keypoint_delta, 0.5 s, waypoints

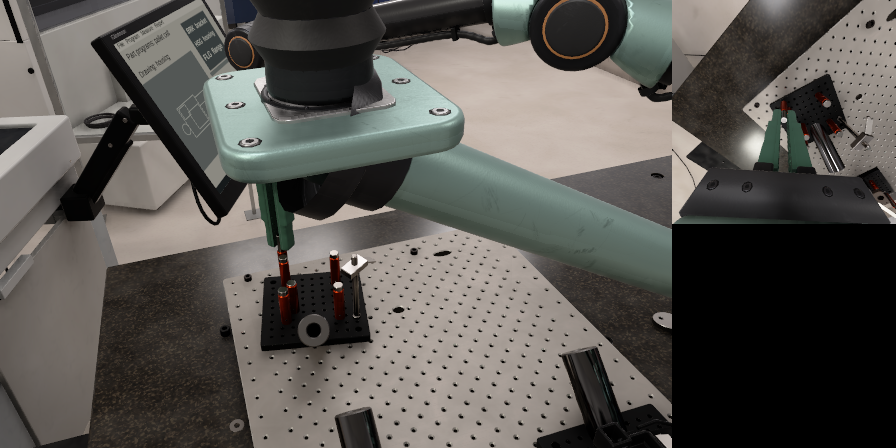R -88 378 564, 1 100 0, 87 -1 -49, 8. Camera 454, -3 54 84, 100 5 0

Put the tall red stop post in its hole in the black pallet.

R501502500524500507473500494
